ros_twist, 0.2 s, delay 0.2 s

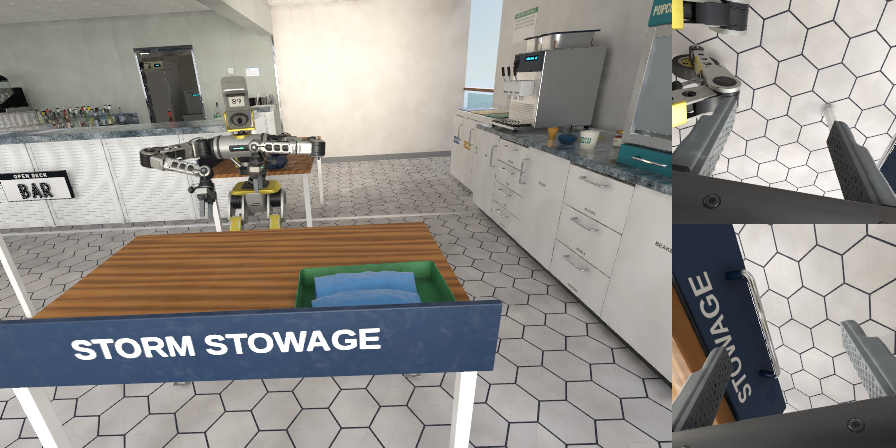R 433 -116 818, 49 1 -87, -87 -2 -49, 83. L 305 117 901, 0 -7 -100, 100 -2 0, 70. Base. Camera 1997 557 1377, -93 -4 -38, -2 100 -6

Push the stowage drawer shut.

right_twist: {linear: {x: -0.089, y: -0.036, z: 0.124}, angular: {x: 0.00, y: 0.43, z: 0.00}}
right_gripper: {position: 0.090}
left_twist: {linear: {x: 0.000, y: 0.000, z: 0.000}, angular: {x: 0.00, y: 0.00, z: 0.00}}
left_gripper: {position: 0.070}
cmd_vel: {linear: {x: 0.000, y: 0.000}, angular: {z: 0.00}}
